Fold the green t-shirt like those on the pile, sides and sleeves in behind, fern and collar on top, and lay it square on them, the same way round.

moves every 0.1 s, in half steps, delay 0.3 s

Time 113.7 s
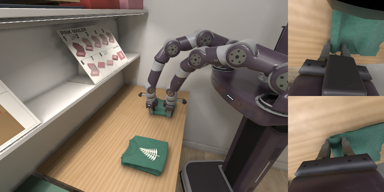C532 R510664456507598516536482592037e537545444 L540663445500598518533482593037e565549406

hold
L501504496
hold
R502502499500500500494 L503504497498500499493
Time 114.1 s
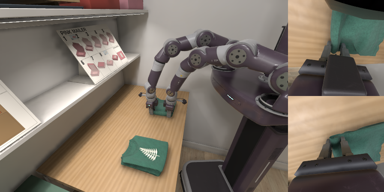C532 R510664456507598516536482592032e537545444 L540663446500598519533482593032e565549406

hold
R501504498
hold
R502504499499500502493 L502504494498500499494
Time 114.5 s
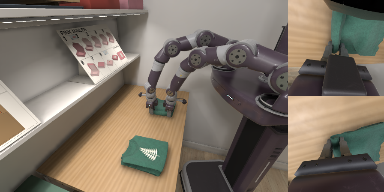C532 R510664456507598517535482592027e537545444 L540663446500598519533482593027e565549406

hold
R502504499500500500490
R502504499500500500490 L503506497
L503506497500500500492
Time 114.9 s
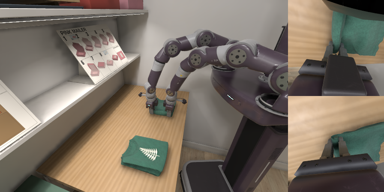C532 R510664456507598517536482592022e537545444 L540663446500598519533482593022e565549406

R501504498
R501498498500500500500 L500498500
hold
R502500499500500500503 L502502499500500500492
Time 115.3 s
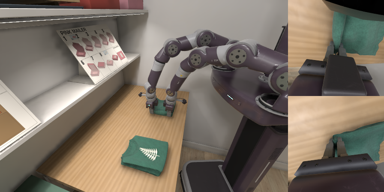C532 R510664456507598517535482592014e537545444 L540663446500598519533482593017e565549406

R502500499 L502502499500500500492
L503502497500500500505
hold
R502500501500500500497 L501502498500500500497
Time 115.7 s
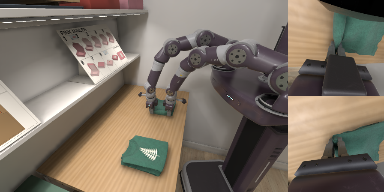C532 R510664456507598517535481592016e537545444 L540662446501598519533482593011e565549406

R502500501500500500496 L502502499
hold
hold
L502502499500500500492
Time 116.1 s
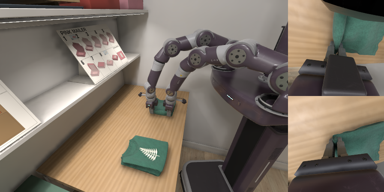C532 R510664456507598517535481592014e537545444 L540662446501598519532482593015e565549406

hold
R502502499
hold
L501502496
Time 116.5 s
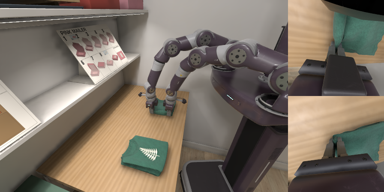C532 R510664456507598517535481592014e537545444 L540662446501598519533482593010e565549406

L501502496498500499506
R501502498499500502493 L502502499498500499492
L502502499499500502500
R502502499
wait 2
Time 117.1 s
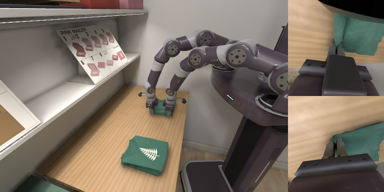C532 R510664456507598517535482592009e537545444 L540662446501598519532482593008e565548406

hold
L503502497
R502500499
hold
R502502499
hold
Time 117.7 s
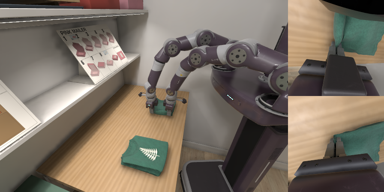C532 R510664456507598517535482592009e537545444 L540662446500598519532482593008e565548406

hold
L501502498
hold
hold
L503502497
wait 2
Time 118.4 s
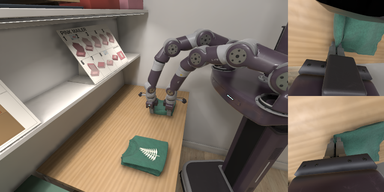C532 R510664456507598517535482592009e537545444 L540662446500598519533482593008e565548406

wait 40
R502498501 L502498499
R502494501 L502494499
R502488501 L502488499
R502480499498500499500 L502482499
R502470499 L502476501498500501500
R502464501 L502470501
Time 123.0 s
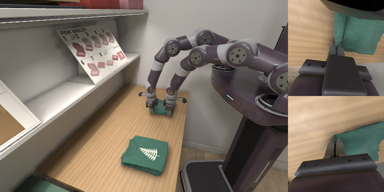C532 R510663456507598517535482592008e537544444 L540661446500598519533482593008e565547406

R504462501498498499500 L502464499
R504462499 L502462499499500502500
R501460498498500499500 L501462498497502503500
R501458498498502501500 L501462498
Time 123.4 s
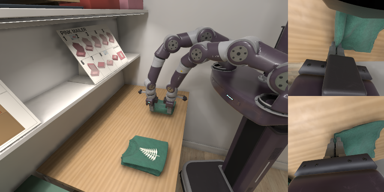C532 R510658456507599516535483592008e538539445 L540656446500598518533483593008e566543406

R502458499498504501500 L501462498498504501500
R501460498498504501500 L499460496497506503500
R501460498498506501500 L500458494497504503500
R500460500498506501500 L500458494497504503500
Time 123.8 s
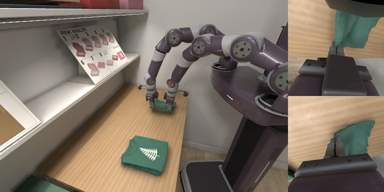C532 R510649457506599514535485592008e539531445 L540648446498599516533485593008e567535406

R500460500497506503500 L498460493497506503500
R501460498497506503500 L498460493497506503500
R501460498498504501500 L496460493497504505500
R501460498498504501500 L496460491495504505500
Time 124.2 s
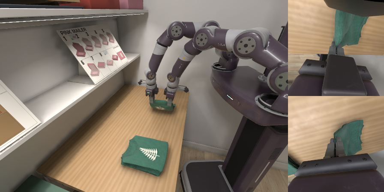C532 R510641457505599512539487591008e542523446 L540639445496599515537488592007e568527405

R501460498498506501500 L498460491495506503500
R499462498497508503500 L496462491497508503500
R499462496497510503500 L495462486497510503500
R500462494497512503500 L494462484498512501500
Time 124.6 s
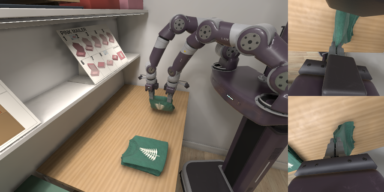C532 R509632457504599509543490590008e545516447 L539631444494599512541491591007e570520403

R498462493497512503500 L492462483498512501500
R496462493497512503500 L491460481497512503500
R496460491497514503500 L490460477497514503500
R497462489497514503500 L488462476497514503500
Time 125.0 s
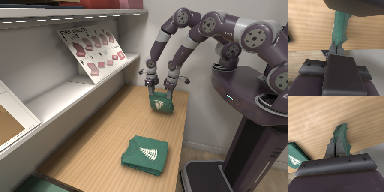C532 R509624456501600507550493587008e548509447 L537623441493599511548494588007e571514400

R495464486498514501500 L486464476497514503500
R495466486497512503500 L484466473497512503500
R495468488497512503500 L484468473497512503500
R493470486497516503500 L484470473497514503500
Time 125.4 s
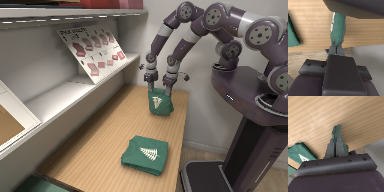C532 R508616454499600505558497581008e552504447 L535614437491599510556497583007e571508396

R494474484497516503500 L481472470497518503500
R492474483497518503500 L479474470497518503500
R492476481495518503500 L478476467497518503500
R491476479495518503500 L478478465497518503500
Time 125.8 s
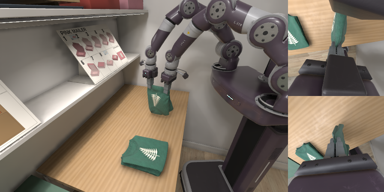C532 R506609452497600503566500575008e554500446 L531608431490599509564499577007e571503391

R491480479497516503500 L478480465495516503500
R491482479497516503500 L477482469497516503500
R492484481497514503500 L478484472498514501500
R494488484498510501500 L484488475498510501500
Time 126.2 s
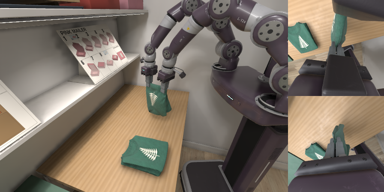C532 R504604448495600500576504565008e556497445 L526603425489599509574502567007e570499386

R497492489499506502500 L490492483499506502500
R500494492499504502500 L494494490499504502500
L500496494
hold
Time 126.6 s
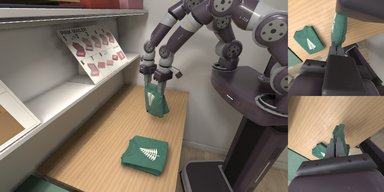C532 R502601444493600499582506557008e557496443 L521600419489599508581505559007e569498383

hold
hold
hold
hold
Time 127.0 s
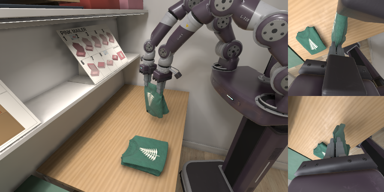C532 R501600444492600499583507555008e557496442 L520599417488599508582505558007e569497382

hold
hold
hold
hold
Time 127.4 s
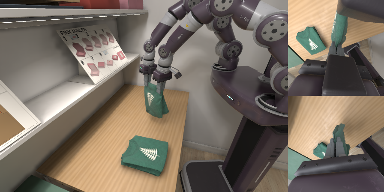C532 R501600444492600499583507555008e557496442 L520599417488599508581505558007e569497382

hold
R501498498500502500500 L499498498499502502500
R499498496500504500500 L495498495499504502500
R496496491499504502500 L492496490499506502500
R493496488499506502500 L488496484499506502500
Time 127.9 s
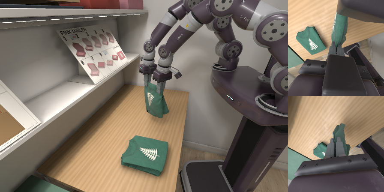C532 R501600444492600499583507555008e557496442 L520599417488599508581505558007e569497382

R491494485499508504500 L483496479499508504500
R488494484499510504500 L477494475498510506500
R486494482498512506500 L474494474498512506500
R485496478498514506500 L470494472498512508500
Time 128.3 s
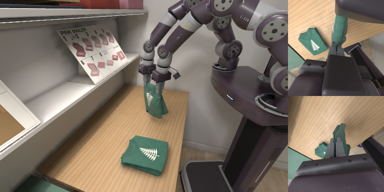C532 R500600442492600499585508553008e557496442 L518599416487599507583507555007e568498381

R482496475498514506500 L469496469498514508500
R480494474496516507500 L465496466498516508500
R480494474496516507500 L462496465496516507500
R480496472498516508500 L462494463496516509500
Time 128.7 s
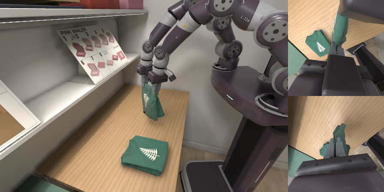C532 R497599438488599498589511545008e556496440 L512598410484598507587511547007e566498378

R478496472498518508500 L462494465497516510500
R479496470498518508500 L462496465498516508500
R479496470496516507500 L462498465497518510500
R480496472496516507500 L462498465497518510500
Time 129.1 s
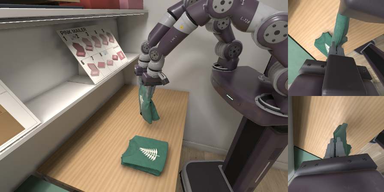C532 R492599433483599498593517533008e555498437 L503598403480598507592516536007e563498374

R480496472498518508500 L464496466498516508500
R479498470498518508500 L461496467496516509500
R479498470496516507500 L461498467496516509500
R479498470496514507500 L461500467496514509500
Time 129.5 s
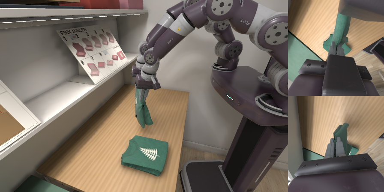C532 R487599426478597499595522520008e554499434 L494598395475596509595522523007e559500370

R480500468496514507500 L459498467496514509500
R481500468496516509500 L461500467496514509500
R481500468496516509500 L461500469495514511500
R480500468496516509500 L459500467495514511500
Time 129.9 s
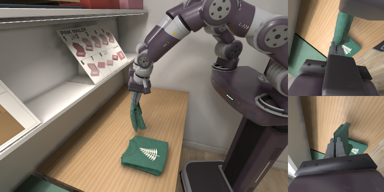C532 R481598420472596500596528508008e553502430 L485597388471595509595528511007e555503366

R480504468497514510500 L461502469496516509500
R480504468498514508500 L463504469496516509500
R480504468496514507500 L463504469494514509500
R479504470496514509500 L463504469496514509500
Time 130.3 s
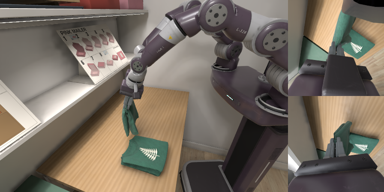C532 R476599413467594501594533495008e551505426 L475598381465593509594535500007e552506362

R481504470496516509500 L464504472495514511500
R483504471496516509500 L468504471495514511500
R483508471497512510500 L472506474496512509500
R484510473498510508500 L474510474496510507500
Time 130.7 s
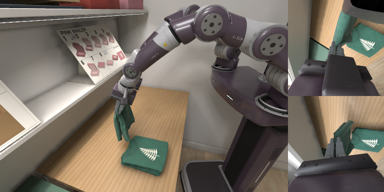C532 R471601406461592502591539484008e550509421 L467599374461592510591540488007e548511358

R486514476498508506500 L475514477496506507500
R487518478498506506500 L478518480496506507500
R490518483498504508500 L484518483497506505500
R492516483498504506500 L487516486498504506500
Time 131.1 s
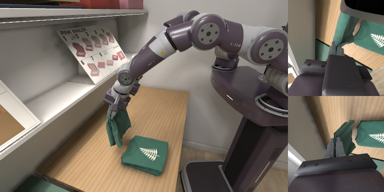C532 R467603399456590505586543474008e548514417 L459601368457590511587545478007e544516355

R495514486499504504500 L489512487498502506500
R496510491499502504500 L492512490497502503500
R498506493499502504500 L495506495
R499502496 L499502498499502502500
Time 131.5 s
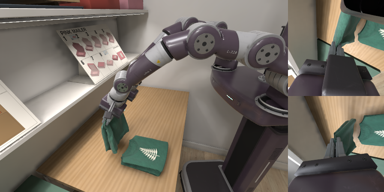C532 R464607395453588506583546470008e547520413 L455606364454588511584547474007e542522353

hold
hold
L504498501
hold
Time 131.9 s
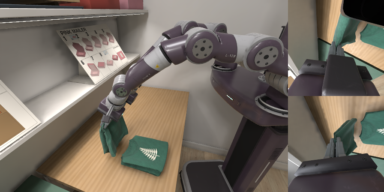C532 R463609393451587506582548469008e546522412 L453608362453587511583548472007e541524352

hold
hold
R503498503 L503496503
R503498505
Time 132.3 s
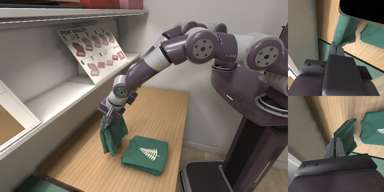C532 R463609393451587506582548469008e546523412 L453608362453587511583549472007e541524352

hold
hold
hold
hold
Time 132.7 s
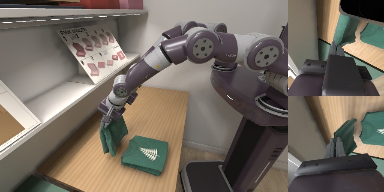C532 R463609393451587506582548469008e546522412 L453608363453587511583549472007e541524352

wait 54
R504502501 L503502503
R503506503 L503508503
R503512503 L504516501499500502500
R506520502 L504524499
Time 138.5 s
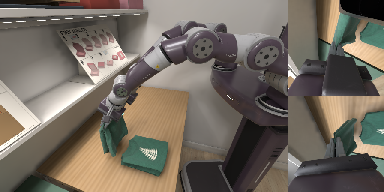C532 R463609393451587506582548469008e546522412 L453608363453587511583549472007e541524352

R508522502498500501500 L506528500497500503500
R508522500 L508530500
R510520501 L512526501
R513518499499500502500 L513522499498498501500
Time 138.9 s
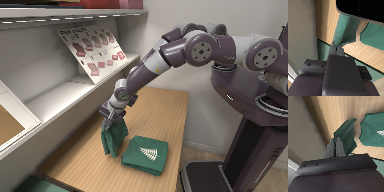C532 R463613393451587506582548469008e546524412 L454613363452587511583549472007e541526352

R517514498497500503500 L516516496497498503500
R519510497 L520512495497500503500
R524508496498500501500 L522506493497500503500
R529506493496500501500 L529506493496500501500
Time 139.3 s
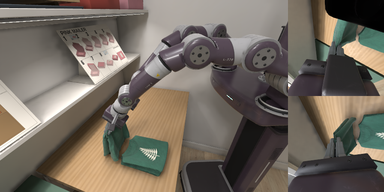C532 R465618393450587505582549469008e546526412 L456619363451587509582550472007e540529353

R533504492496498501500 L531504492496498501500
R535504493 L534504490496498501500
R535506493498500501500 L532504490
R533506492498500501500 L530506489498500501500
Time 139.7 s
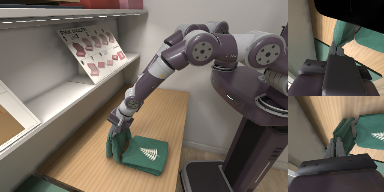C532 R470620391449586502581549467008e548525411 L461621361449586507582550471007e542526353

R529506491498500501500 L530508489497500503500
R529506491498500501500 L530506489
R529506493 L530506489498500501500
R531508494499500502500 L528506489
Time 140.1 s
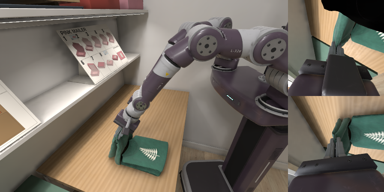C532 R477622389448586500581549467008e552524411 L467622359448585505581551471007e543523353

R531508494 L527506491499500502500
R529508493498500501500 L528508489499500502500
R529508491 L530508489498500501500
R529506491 L527506491
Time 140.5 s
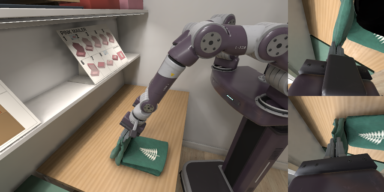C532 R483624387447585500580550467008e556524410 L473624357447585503581551471007e545521352

R529506493499500502500 L527506491498500501500
R528508495 L527506491
R526506494 L525504492499500502500
R522506495498498501500 L520504493
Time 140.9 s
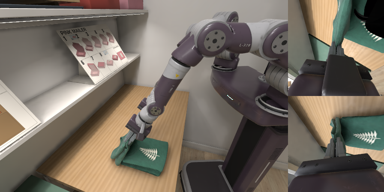C532 R488626385446584499580550466008e560525409 L479626355446584503580552470007e547519351

R516504496 L514502493498500501500
R511502499 L509502496
L506500500
R504498501
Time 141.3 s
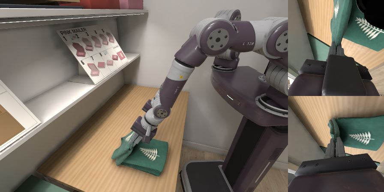C532 R493628384445584497579551467008e564527409 L484627353446584502580552470007e548519350

hold
hold
R506498502 L504500499
R508500500 L507502498499500502500
R513504497 L514502495
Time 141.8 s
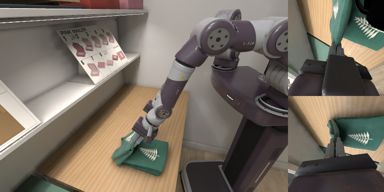C532 R494628383445584497580551467008e565527410 L485628353446584502580552470007e548518350

R520508495499502502500 L518504494501500502500
R524508494 L523508492501500502500
R527510493501500504500 L525510490501500504500
R529514493 L527512491
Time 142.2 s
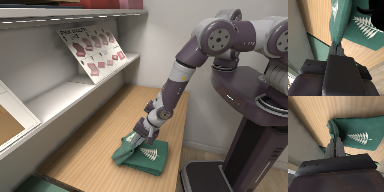C532 R495629383445584497580551467008e566528409 L486628352445584502579553470007e549519350

R529514493499500502500 L527514491499500502500
R529516491499500502500 L527516491501500504500
R529516493499500504500 L527514491
R529516493501500504500 L527514491
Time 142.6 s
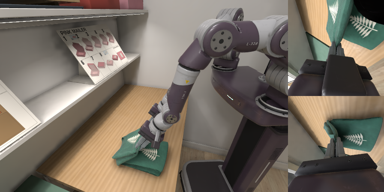C532 R501631381444582498578553466008e570531409 L491631350443582503578555471007e549519348

R527514493 L527514491501500504500
R527516493501500502500 L527518491503500505500
R527518493503502503500e510512486 L525518490503502503500
R529518493503502503500e507510481 L525518490503502503500
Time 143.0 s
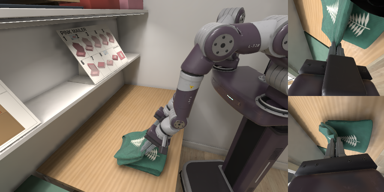C532 R506635379442581498577554466008e575535408 L497634348442581504577556471007e549522346

R528518495503502505500e506510483 L525518492505502505500
R526518494503500505500e508514486 L527518493
R526518494503500503500e512518487 L525518492503502503500e498512491
R524518496505502503500 L525518492505502503500
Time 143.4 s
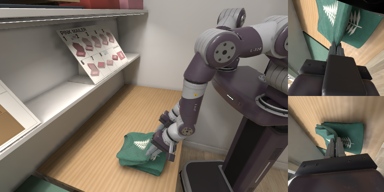C532 R512640376440580500575557467008e577538405 L502639346440580506576559472007e549525343

R524520494505502503500 L525520492505502503500
R524518494506502502500 L522520493506502502500
R524518496506502502500 L522520493506502502500
R520518495504502501500 L520516495506502502500
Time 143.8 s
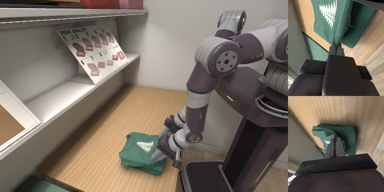C532 R517644375437578503573560468008e580541402 L508643344438578510574562473007e549530339

R517514498504502501500 L518514496504502501500
R513508499 L511508497
R508504500502500501500 L509506498502500501500
hold
